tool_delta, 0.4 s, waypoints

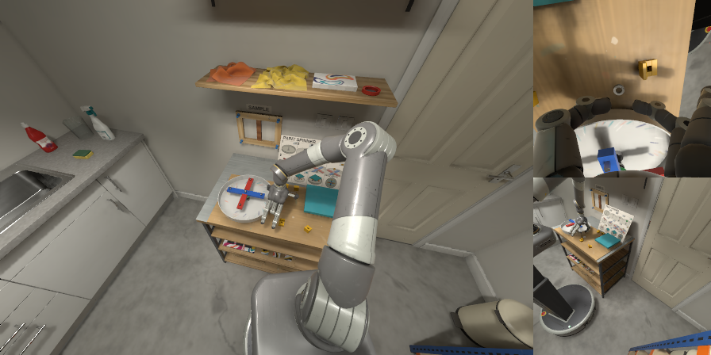R 60 852 545, -2 100 -7, -42 -7 -90, 32, tips 0 -29 158, 30 125 157, 0 26 160, -30 125 157. Base. Camera 1759, 0 74 67, 100 0 0

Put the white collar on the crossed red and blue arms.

R499494549500499500501t500500500i500500500m500501500r500500500
